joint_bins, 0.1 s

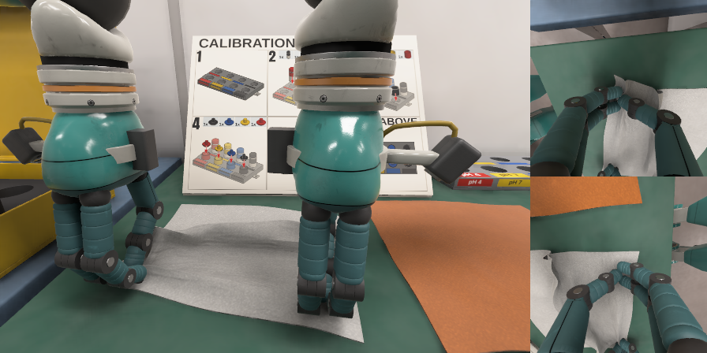R joints 110 47 -91 122 -92 73 107, 361 -48 838, -2 0 -100, -99 16 2, 0, tips 0 -4 145, 12 6 147, -12 7 148. L joints 106 61 -91 123 -92 73 75, 393 131 834, -2 1 -100, 99 -17 -2, 0, tips 0 7 140, 12 -3 143, -12 -3 143. Torso joints 425. Base. Head 0 20. Camera 194 0 999, 94 0 -34, 0 -100 0

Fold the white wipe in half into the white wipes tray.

128 128 128 128 128 128 128 0 128 134 123 128 122 124 128 123 124 128 128 128 128 128 128 128 0 128 128 128 128 128 128 128 128 128 128 128 128 128 128 128
